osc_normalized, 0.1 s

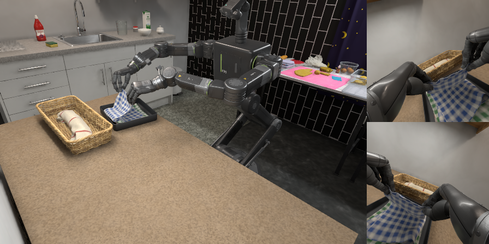R 676 -226 127, 42 36 -83, 89 2 46, 0, tips 14 38 125, 23 48 125, 4 49 126, -13 47 122, -28 49 109. L 681 -93 125, 39 -38 -84, -88 10 -46, 0, tips 15 -41 126, 22 -53 126, 4 -51 128, -13 -47 121, -28 -49 109. Base. Camera 1122 876 603, -54 -68 -50, -80 60 4

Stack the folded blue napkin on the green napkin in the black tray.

[-0.022, 0.007, -0.017, 0.000, 0.000, 0.000, 1.00, 0.000, 0.000, 0.000, 0.000, 0.000, 0.000, 0.000, 0.000, 0.000, 0.000, 0.000, 0.000, 0.000, 0.000, 0.000, -0.021, 0.003, -0.020, 0.000, 0.000, 0.000, 1.00, 0.000, 0.000, 0.000, 0.000, 0.000, 0.000, 0.000, 0.000, 0.000, 0.000, 0.000, 0.000, 0.000, 0.000, 0.000, 0.000, 0.000, 0.000]
